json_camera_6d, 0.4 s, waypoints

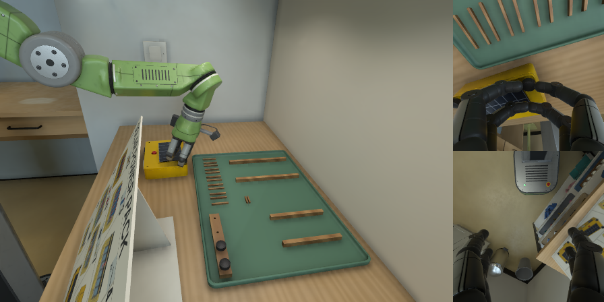R -457 112 124, -5 87 49, 68 -33 66, 126, tips 18 -74 147, 18 74 147, -18 74 147, -18 -74 147. L -147 26 730, -35 80 49, -13 48 -87, 16, tips 18 16 130, 18 -16 130, -18 -6 131, -18 6 130. Base. Camera 1237, 5 -87 -49
{"right": {"position": [-0.457, 0.112, 0.124], "rotation": [-0.731, -0.364, 0.577, 0.680, -0.329, 0.655], "gripper": 0.126, "thumb": [0.018, -0.074, 0.147], "index": [0.018, 0.074, 0.147], "middle": [-0.018, 0.074, 0.147], "ring": [-0.018, -0.074, 0.147]}, "left": {"position": [-0.147, 0.026, 0.730], "rotation": [0.926, 0.373, 0.062, -0.133, 0.476, -0.869], "gripper": 0.016, "thumb": [0.018, 0.016, 0.130], "index": [0.018, -0.016, 0.130], "middle": [-0.018, -0.006, 0.131], "ring": [-0.018, 0.006, 0.130]}, "base": [0.000, 0.000, 0.000]}

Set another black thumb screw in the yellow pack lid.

{"right": {"position": [-0.457, 0.112, 0.125], "rotation": [-0.732, -0.363, 0.577, 0.680, -0.330, 0.655], "gripper": 0.126, "thumb": [0.018, -0.074, 0.147], "index": [0.018, 0.074, 0.147], "middle": [-0.018, 0.074, 0.147], "ring": [-0.018, -0.074, 0.147]}, "left": {"position": [-0.148, 0.027, 0.731], "rotation": [0.926, 0.373, 0.067, -0.130, 0.479, -0.868], "gripper": 0.027, "thumb": [0.018, 0.023, 0.131], "index": [0.018, -0.023, 0.130], "middle": [-0.018, -0.014, 0.131], "ring": [-0.018, 0.015, 0.131]}, "base": [0.000, -0.001, 0.000]}
